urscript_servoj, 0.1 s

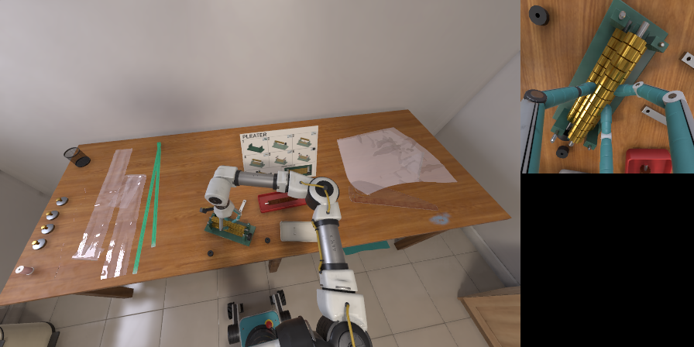R joints 105 17 -96 88 -83 87 -80, 529 57 878, 0 0 -100, 87 -50 0, 25, tips 0 -23 203, 14 7 199, -16 7 199. Torso joints 250. Camera 165 -19 1763, 56 -12 -82, -20 -98 0
servoj([1.8382, 0.3005, -1.6672, 1.5279, -1.4434, 1.5233, -1.4012])
rq_move(219)
set_thumb([0.000, -0.023, 0.203])
set_index([0.014, 0.007, 0.199])
set_middle([-0.016, 0.007, 0.199])
set_torso([0.250])

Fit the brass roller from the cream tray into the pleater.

servoj([1.8255, 0.3005, -1.6739, 1.5285, -1.4542, 1.5111, -1.4006])
rq_move(241)
set_thumb([0.000, -0.014, 0.201])
set_index([0.011, 0.001, 0.197])
set_middle([-0.013, 0.002, 0.197])
